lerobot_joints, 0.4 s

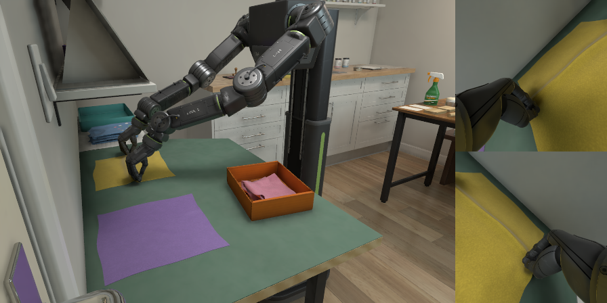R joints 48 4 -50 36 16 -41 37, 673 -102 11, 2 0 -100, 100 0 2, 0, tips 12 36 102, 18 39 104, 4 36 104, -11 38 102, -24 39 92. L joints 50 9 -62 40 23 -40 43, 669 115 11, 2 0 -100, -100 0 -2, 0, tips 11 -36 102, 18 -38 104, 4 -36 104, -11 -38 102, -23 -40 92. Torso joints 800. Base. Camera 749 1016 435, -38 -85 -37, -91 41 -1
{"right_j1.pos": 48.5, "right_j2.pos": 3.9, "right_j3.pos": -50.1, "right_j4.pos": 35.8, "right_j5.pos": 15.9, "right_j6.pos": -40.6, "right_j7.pos": 37.1, "right_grip.pos": 0, "right_thumb_x.pos": 12.0, "right_thumb_y.pos": 36.3, "right_thumb_z.pos": 101.8, "right_index_x.pos": 18.3, "right_index_y.pos": 38.7, "right_index_z.pos": 104.4, "right_middle_x.pos": 3.8, "right_middle_y.pos": 35.9, "right_middle_z.pos": 104.0, "right_ring_x.pos": -10.6, "right_ring_y.pos": 38.2, "right_ring_z.pos": 101.8, "right_little_x.pos": -23.6, "right_little_y.pos": 39.5, "right_little_z.pos": 92.1, "left_j1.pos": 50.3, "left_j2.pos": 9.2, "left_j3.pos": -61.8, "left_j4.pos": 40.2, "left_j5.pos": 23.5, "left_j6.pos": -40.3, "left_j7.pos": 43.0, "left_grip.pos": 0, "left_thumb_x.pos": 11.4, "left_thumb_y.pos": -35.6, "left_thumb_z.pos": 101.9, "left_index_x.pos": 17.8, "left_index_y.pos": -37.6, "left_index_z.pos": 103.9, "left_middle_x.pos": 3.8, "left_middle_y.pos": -36.0, "left_middle_z.pos": 104.0, "left_ring_x.pos": -10.6, "left_ring_y.pos": -38.3, "left_ring_z.pos": 101.9, "left_little_x.pos": -23.0, "left_little_y.pos": -39.9, "left_little_z.pos": 91.7, "t1.pos": 799.7, "forward.pos": 0.0, "left.pos": 0.0, "turn_left.pos": 0.0}

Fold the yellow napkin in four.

{"right_j1.pos": 48.2, "right_j2.pos": 4.7, "right_j3.pos": -50.0, "right_j4.pos": 38.3, "right_j5.pos": 15.8, "right_j6.pos": -42.3, "right_j7.pos": 37.5, "right_grip.pos": 0, "right_thumb_x.pos": 14.4, "right_thumb_y.pos": 48.5, "right_thumb_z.pos": 95.8, "right_index_x.pos": 16.8, "right_index_y.pos": 34.1, "right_index_z.pos": 102.1, "right_middle_x.pos": 3.4, "right_middle_y.pos": 39.0, "right_middle_z.pos": 104.0, "right_ring_x.pos": -11.6, "right_ring_y.pos": 45.2, "right_ring_z.pos": 103.8, "right_little_x.pos": -24.6, "right_little_y.pos": 45.5, "right_little_z.pos": 93.1, "left_j1.pos": 50.1, "left_j2.pos": 10.3, "left_j3.pos": -61.7, "left_j4.pos": 43.0, "left_j5.pos": 23.3, "left_j6.pos": -42.0, "left_j7.pos": 43.6, "left_grip.pos": 0, "left_thumb_x.pos": 14.4, "left_thumb_y.pos": -48.7, "left_thumb_z.pos": 95.9, "left_index_x.pos": 16.8, "left_index_y.pos": -32.6, "left_index_z.pos": 100.9, "left_middle_x.pos": 3.7, "left_middle_y.pos": -39.1, "left_middle_z.pos": 104.0, "left_ring_x.pos": -11.6, "left_ring_y.pos": -45.3, "left_ring_z.pos": 102.9, "left_little_x.pos": -25.0, "left_little_y.pos": -45.9, "left_little_z.pos": 92.7, "t1.pos": 799.7, "forward.pos": 0.0, "left.pos": 0.0, "turn_left.pos": 0.0}
